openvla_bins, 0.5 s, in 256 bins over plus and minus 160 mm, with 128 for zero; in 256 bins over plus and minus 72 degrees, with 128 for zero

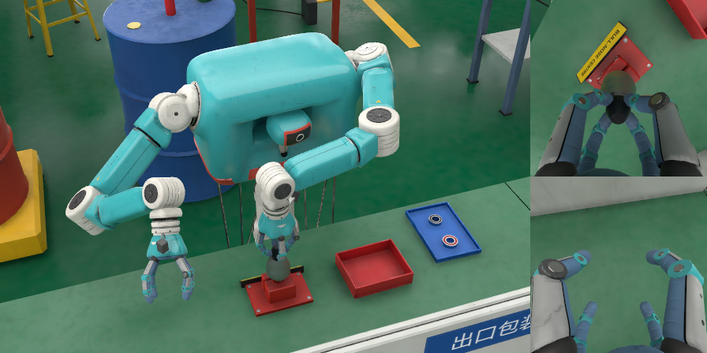R -202 248 1393, 7 100 -4, -74 8 67, 89, tips 0 -51 123, 51 0 123, 0 51 123, -51 0 123. L 30 176 1568, 4 77 64, 97 -19 18, 23, tips 0 18 122, 18 0 122, 0 -18 122, -18 0 122. Base. Camera 1304, -4 -77 -64

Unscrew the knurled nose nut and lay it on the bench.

128 128 128 128 128 128 181 128 128 128 128 128 128 128 128 128 128 128 128 128 129 129 129 145 142 66 128 153 140 159 129 148 129 96 149 97 129 147 128 128 128
